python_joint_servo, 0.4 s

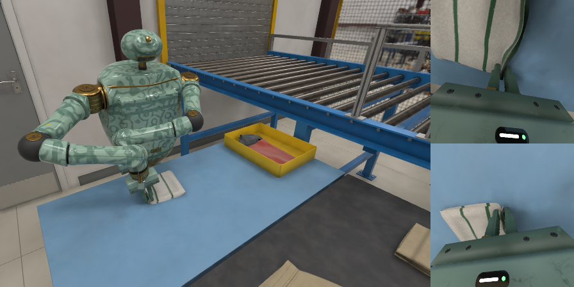R joints 86 49 -96 117 -129 84 52, 429 -169 14, 1 15 -99, -12 -98 -15, 12. L joints 83 -22 -100 84 -142 115 63, 292 -152 15, 3 15 -99, -12 -98 -16, 11. Torso joints 263. Base. Camera 1167 -439 655, -69 56 -46, 62 79 3
right.servo_j([1.504, 0.850, -1.679, 2.045, -2.248, 1.469, 0.915])
right.gripper.move(0.012)
left.servo_j([1.457, -0.392, -1.752, 1.461, -2.484, 2.006, 1.108])
left.gripper.move(0.011)
torso.move(0.263)
base.move(0.000, 0.000, 0.000)

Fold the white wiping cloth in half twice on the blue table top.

right.servo_j([1.499, 0.860, -1.683, 2.049, -2.259, 1.466, 0.918])
right.gripper.move(0.006)
left.servo_j([1.451, -0.403, -1.758, 1.442, -2.484, 2.001, 1.105])
left.gripper.move(0.006)
